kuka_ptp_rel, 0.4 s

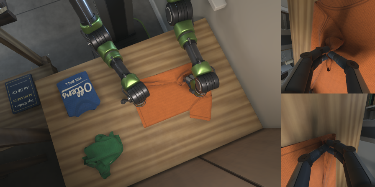R joints -8 25 83 -1 -103 -168, 537 -138 30, -57 4 -82, -82 6 57, 0, tips 0 -7 145, 12 4 147, -12 4 147. L joints -8 40 59 -4 -94 -171, 618 141 34, -58 3 -82, 82 5 -58, 0, tips 0 7 145, 12 -4 146, -12 -5 147. Torso joints 569. Base. Camera 744 -194 973, -18 8 -98, 43 90 0

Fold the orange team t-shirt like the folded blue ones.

R: PTP_REL {A1 -0.61, A2 -2.37, A3 4.59, A4 -1.69, A5 2.99, A6 0.18}
R: GRIP(4.8)
R: SET_thumb({thumb_x 0.0, thumb_y -32.2, thumb_z 12.4})
R: SET_index({index_x 0.0, index_y 30.2, index_z 8.5})
R: SET_middle({middle_x 0.0, middle_y 30.1, middle_z 8.5})
L: PTP_REL {A1 -0.10, A2 -3.67, A3 7.58, A4 -0.52, A5 1.78, A6 0.15}
L: GRIP(7.6)
L: SET_thumb({thumb_x 0.0, thumb_y 33.9, thumb_z 13.4})
L: SET_index({index_x 0.0, index_y -30.8, index_z 8.7})
L: SET_middle({middle_x 0.0, middle_y -33.7, middle_z 9.9})
